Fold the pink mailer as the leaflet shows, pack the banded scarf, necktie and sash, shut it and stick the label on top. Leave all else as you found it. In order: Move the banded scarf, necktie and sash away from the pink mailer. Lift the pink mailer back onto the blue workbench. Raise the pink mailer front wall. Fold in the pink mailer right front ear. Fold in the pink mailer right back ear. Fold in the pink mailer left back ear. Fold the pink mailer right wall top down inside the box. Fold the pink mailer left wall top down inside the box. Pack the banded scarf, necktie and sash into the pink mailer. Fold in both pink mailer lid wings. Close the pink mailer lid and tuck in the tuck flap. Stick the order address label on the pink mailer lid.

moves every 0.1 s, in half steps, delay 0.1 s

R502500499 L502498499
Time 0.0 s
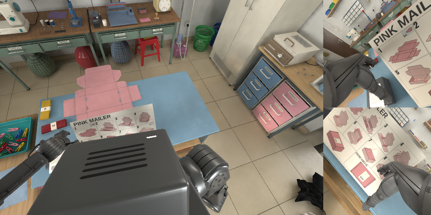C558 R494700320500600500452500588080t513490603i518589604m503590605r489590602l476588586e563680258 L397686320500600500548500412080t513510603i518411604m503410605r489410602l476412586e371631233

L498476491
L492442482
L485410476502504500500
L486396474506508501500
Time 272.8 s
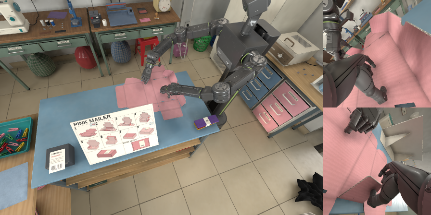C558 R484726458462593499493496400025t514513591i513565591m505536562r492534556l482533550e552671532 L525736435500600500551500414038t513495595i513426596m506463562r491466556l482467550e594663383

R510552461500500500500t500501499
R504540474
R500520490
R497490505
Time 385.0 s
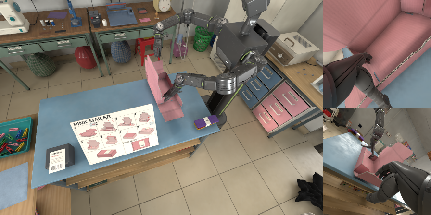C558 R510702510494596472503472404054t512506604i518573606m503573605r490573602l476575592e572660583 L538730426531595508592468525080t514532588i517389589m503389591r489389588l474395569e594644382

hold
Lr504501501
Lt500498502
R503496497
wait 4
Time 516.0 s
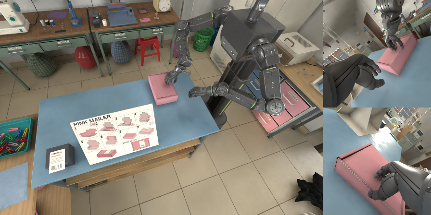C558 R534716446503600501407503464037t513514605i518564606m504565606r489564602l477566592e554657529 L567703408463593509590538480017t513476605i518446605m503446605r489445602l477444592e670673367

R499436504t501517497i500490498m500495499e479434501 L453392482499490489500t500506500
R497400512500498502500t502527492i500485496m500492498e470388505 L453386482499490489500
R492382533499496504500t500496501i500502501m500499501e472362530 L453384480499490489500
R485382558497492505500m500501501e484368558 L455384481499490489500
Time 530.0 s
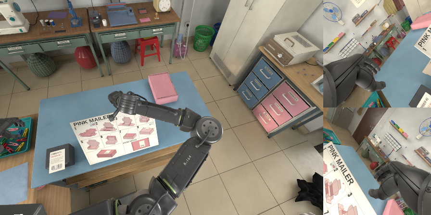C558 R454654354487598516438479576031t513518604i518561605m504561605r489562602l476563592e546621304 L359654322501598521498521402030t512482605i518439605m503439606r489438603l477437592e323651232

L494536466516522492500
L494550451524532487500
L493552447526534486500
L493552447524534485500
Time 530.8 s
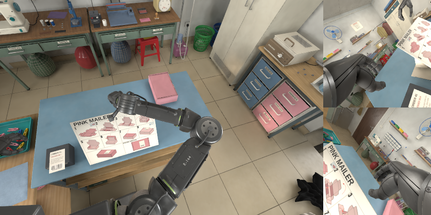C558 R454654354487598516438479576031t513518604i518561605m504561605r489562602l476563592e546621304 L358670308524589539470545416030t512482605i518439605m503439606r489438603l477437592e319640200

L488552456524530485500
L488552456526530486500e519560464
L486552455526530486500e534606463
L487554451526532486500e548632467
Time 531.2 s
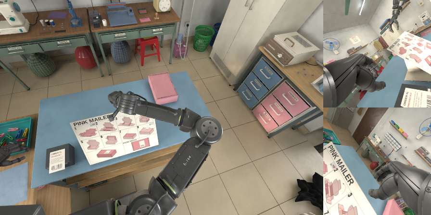C558 R454654354487598516438479576031t513518604i518561605m504561605r489562602l476563592e546621304 L357677302537582544461557427030t512482605i518439605m503439606r489438603l477437592e321642195

L490554450526534486500
L492556451526534486500
L496558451524534485500
L497562454524534487500
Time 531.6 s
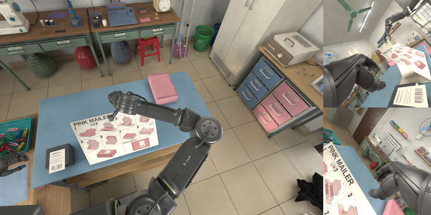C558 R454654354487598516438479576031t513518604i518561605m504561605r489562602l476563592e545621304 L354687294554569548454572448030t512482605i518439605m503439606r489438603l477437592e331666190

L499568456524534487500
L504586468519528490500e532560537
L511600480512520495500e531556543
L515582491505512497500e522538534
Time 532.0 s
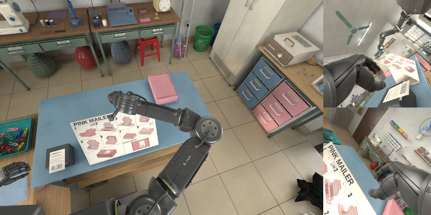C558 R454654354487598516438479576031t513518604i518561605m504561605r489562602l476563592e545621304 L354700287567558546453582467030t512482605i518439605m503439606r489438603l477437592e337677195

Le512522519
hold
hold
hold
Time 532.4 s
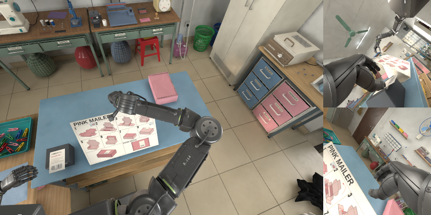C558 R454654354487598516438479576031t513518604i518561605m504561605r489562602l476563592e545621304 L356708286569557545452582469030t512482605i518439605m503439606r489438603l477437592e339680197

hold
L506514501500500502500
L509528504
L515538506
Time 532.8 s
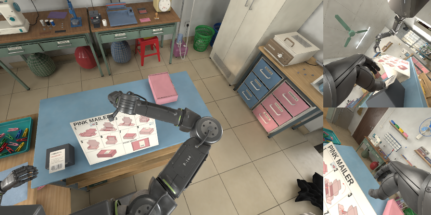C558 R454654354487598516438479576031t513518604i518561605m504561605r489562602l476563592e545621304 L356708286569557544452582469030t512482605i518439605m503439606r489438603l477437592e339680197

L517538506
L523532508
L527526509500500502500
L534516511
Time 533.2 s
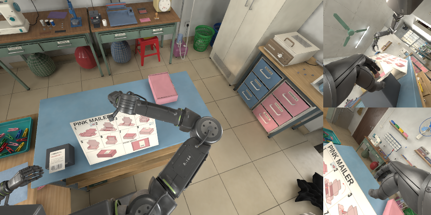C558 R454654354487598516438479576031t513518604i518561605m504561605r489562602l476563592e545621304 L358715288569557544452582469030t512482605i518439605m503439606r489438603l477437592e341684200

L538508514
L541502516
L539498516
L528498511
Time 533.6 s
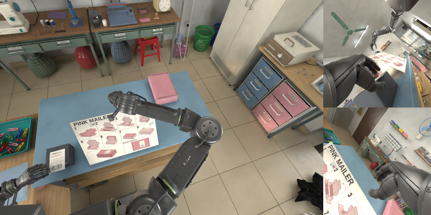C558 R454654354487598516438479576031t513518604i518561605m504561605r489562602l476563592e545621304 L364717290569558544451582469030t512482605i518439605m503439606r489438603l477437592e344686201

Le499498504
hold
L500498498
hold
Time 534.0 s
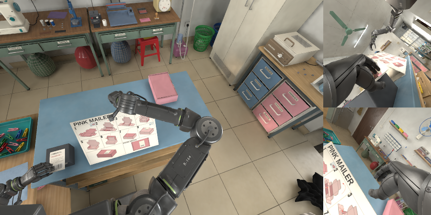C558 R454654354487598516438479576031t513518604i518561605m504561605r489562602l476563592e545621304 L368717292569558544451581469030t512482605i518439605m503439606r489438603l477437592e344686201

Lt500496500i500502500m500503500r500504500l500503500
Lt500493500i500505500m500506500r500506500l500505500
Lr500506500l500505500
Lt500495500i500505500m500506500r500506500l500505500
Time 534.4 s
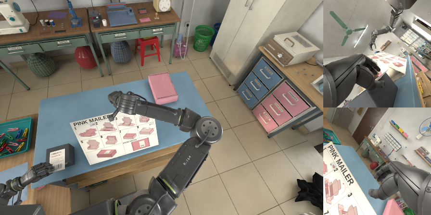C558 R454654354487598516438479576031t513518604i518561605m504561605r489562602l476563592e545621304 L368717292569558544451582469022t512478605i518442605m503443606r489443603l477441592e344686201

Lt500496500i500505500m500506500r500506500l500505500
Lt500496500i500505500m500506500r500506500l500505500
Lt500495500i500505500m500506500r500506500l500505500
Lt500495500i500505500m500506500r500506500l500505500
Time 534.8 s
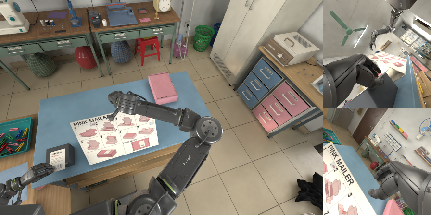C558 R454654354487598516438479576031t513518604i518561605m504561605r489562602l476563592e545621304 L368717292569558544451582469011t513472605i518448605m503450606r489450603l477447592e344686201

Lt500495500i500505500m500506500r500506499l500505500
Lt500495500i500505500m500506500r500505499l500505500
Lt500495500i500505500m500501499l500505500
Lt500499500i500505500r500501500l500504500
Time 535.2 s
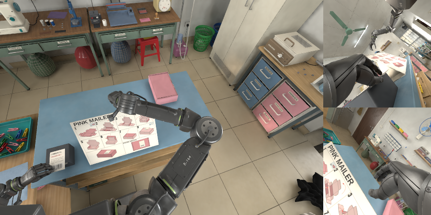C558 R454654354487598516438479576031t513518604i518561605m504561605r489562602l476563592e545621304 L368717292569558544451582469001t513468605i518454606m503455607r489455602l477453592e344686201

Lt501492497i499503499m500505498r501502499l500506500
Lt502486494i499505497m500507497r501503499
Lt502480492i499507496m501508497r501504498
Lt502483492
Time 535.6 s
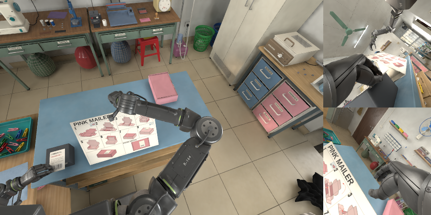C558 R454654354487598516438479576031t513518604i518561605m504561605r489562602l476563592e545621304 L368717292569558544451582469000t512465604i517456605m503455606r490455602l477459592e344686201

Lt502484493
Lm500508496
hold
L500502498498500500500
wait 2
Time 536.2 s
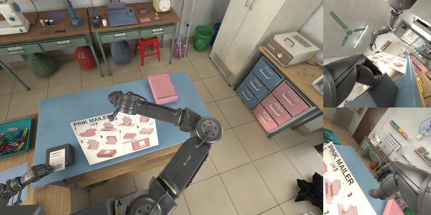C558 R454654354487598516438479576031t513518604i518561605m504561605r489562602l476563592e545621304 L368717292569558544451582469000t512465604i517456605m504455606r490456602l477459592e344686201

L501496496
L501490496
L501486494
L502484492
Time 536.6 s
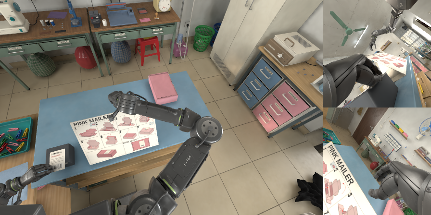C558 R454654354487598516438479576031t513518604i518561605m504561605r489562602l476563592e545621304 L368716292569558544451582469000t512465604i517456605m503456606r490456602l477459592e344686201

L500484490
L500478490
L501456494t502486494i500509496m500506497r500501500
L500428498
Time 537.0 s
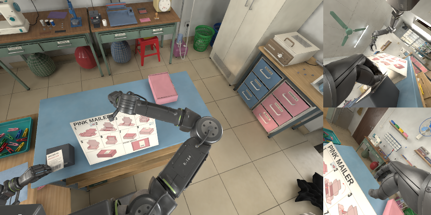C558 R454654354487598516438479576031t513518604i518561605m504561605r489562602l476563592e546621304 L368714291569558544451581469000t513464604i517455605m504457605r490458601l477459592e343685199

L500408500e470464480
L502400499500500500500
L502396499e477470484
L504396499500498502500e483474487
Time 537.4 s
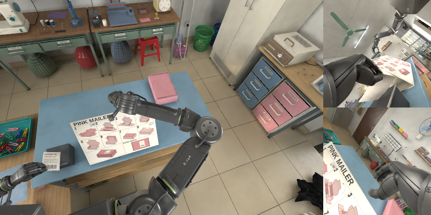C558 R454654354487598516438479576031t513518604i518561605m504561605r489562602l476563592e545621304 L368700291568559544451581468000t513464604i519455605m503457605r490458602l477459592e339680196

L504396501497498503500
L503396503497498505500
L503396503497498505500
L505398503497498505500
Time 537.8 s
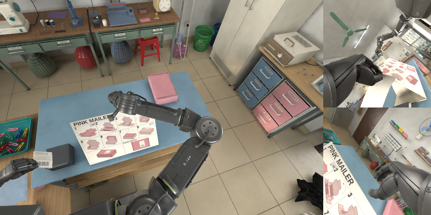C558 R454654354487598516438479576031t513518604i518561605m504561605r489562602l476563592e545621304 L368680291566561543449579466000t513464604i519455605m503457605r490458602l477459592e333672194

L505398503497496505500e473462508
L505398503496496507500e473460510
L506396501496496507500e472452514
L506402501497498505500e470444513
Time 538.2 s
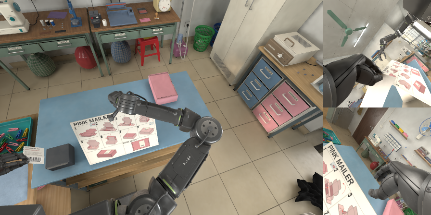C558 R454654354487598516438479576031t513518604i518561605m504561605r489562602l476563592e545621304 L369665292563565543447576463000t513464604i519455605m503457605r490458602l477459592e329666194

L506430500497498503500e479458511
Lt500486495m501505498e490480508
L502490499
hold
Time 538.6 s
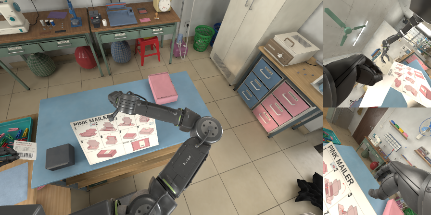C558 R454654354487598516438479576031t513518604i518561605m504561605r489562602l476563592e545621304 L370652293560568542445574461000t513464604i519455605m503457606r490458602l477459592e325658196

hold
hold
B500499500
B500495500
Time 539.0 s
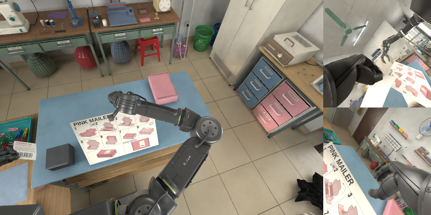C558 R454654354487598516438479576031t513518604i518561605m504561605r489562602l476563592e545621304 L370652293560568542445574461000t513464604i519455605m503457606r490458602l477459592e325658196

B499490500
B499484500
B499479500
B498474500
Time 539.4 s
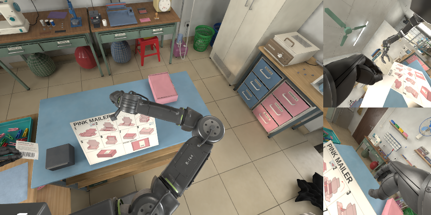C558 R457654355487598516438479576031t513518604i518561605m504561605r489562602l476563592e549621305 L372652294561567542445574461000t513464604i519455605m503457606r490458602l477459592e329658197

B498468499
B498463499
B497459500
L504498499 B496454500
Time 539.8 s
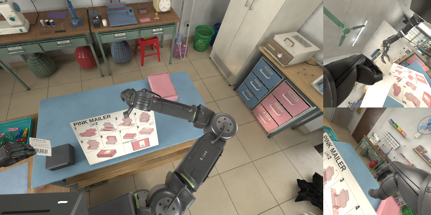C558 R469654358487598516438479576031t513518604i518561605m504561605r489562602l476563592e562621309 L385652297561567542445574461000t513464604i519455605m503457606r490458602l477459592e341658201

B497450500
B497446499
B496442499
B496438499
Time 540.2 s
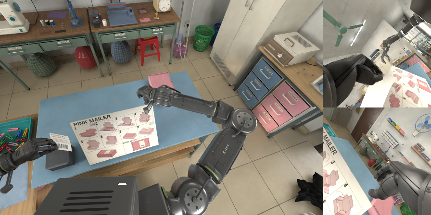C558 R489654364487598516439479576031t513518604i518561605m504561605r489562602l476563592e581621314 L405652302561567542445574461000t513464604i519455605m503457606r490458602l477459592e361658206

B496436500
B495433500
B495430499
B495428499
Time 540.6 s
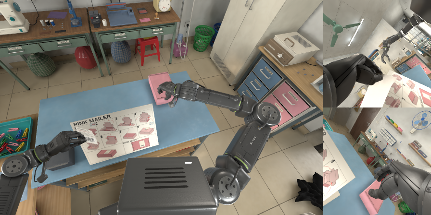C558 R515654371487598516439479576031t513518604i518561605m504561605r489562602l476563592e607621321 L431652310561567542445574461000t513464604i519455605m503457606r490458602l477459592e387658213

B495427499
B495426500
B495426500
B495425499
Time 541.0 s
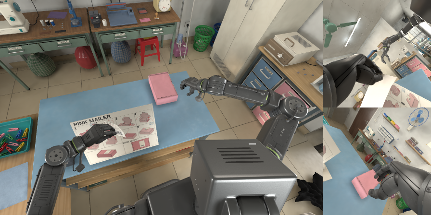C558 R545654379487598516439479576031t513518604i518561605m504561605r489562602l476563592e637621328 L461652318561567542445574461000t513464604i519455605m503457606r490458602l477459592e416658221

B495425499
B495425499
B495426500
B496428499
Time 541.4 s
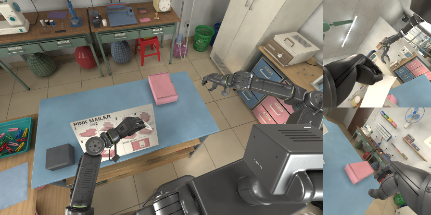C558 R576654387487598516439479576031t513518604i518561605m504561605r489562602l476563592e667621336 L491652326561567542445574461000t513464604i519455605m503457606r490458602l477459592e446658229

B496430499
B495431499
B495433500
B496437500
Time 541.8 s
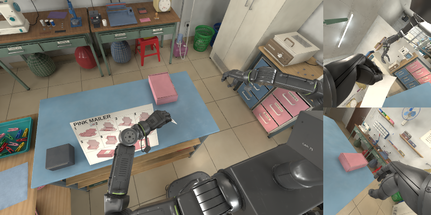C558 R605654395487598516439479577031t513518604i518561605m504561605r489562602l476563592e696621344 L520652334561568542445574461000t513464604i519455605m503457606r490458602l477459592e475658237

B496440499
B496444499
B497447500
B497452500
